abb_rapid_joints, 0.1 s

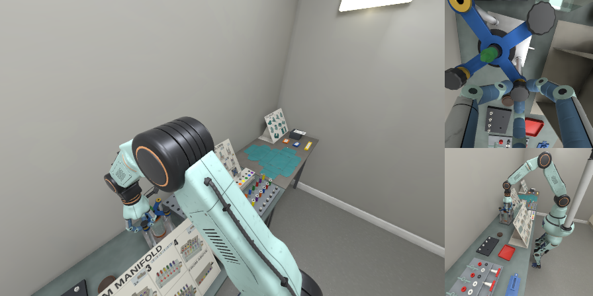R joints -11 29 97 -1 49 -149, 506 96 214, -1 0 -100, -94 34 1, 23, tips 0 -19 145, 17 10 146, -17 10 146. Torso joints 309. Base. Camera 29 143 804, 57 -63 -53, -74 -67 0
MoveAbsJ [-10.6,29.4,96.6,-1.1,49.1,-148.6], vmax, fine, tool0;
g_MoveTo 23.0;
Set_thumb [0.0,-18.6,145.1];
Set_index [17.4,10.2,146.1];
Set_middle [-16.7,10.4,146.2];
Set_torso [309.4];
Set_base [0.0,0.0,0.0];

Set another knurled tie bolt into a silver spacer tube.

MoveAbsJ [-10.7,29.6,96.5,-1.5,48.9,-126.7], vmax, fine, tool0;
g_MoveTo 8.6;
Set_thumb [0.0,-4.7,138.1];
Set_index [0.4,-0.8,137.1];
Set_middle [0.3,-0.6,137.2];
Set_base [0.0,0.1,0.0];
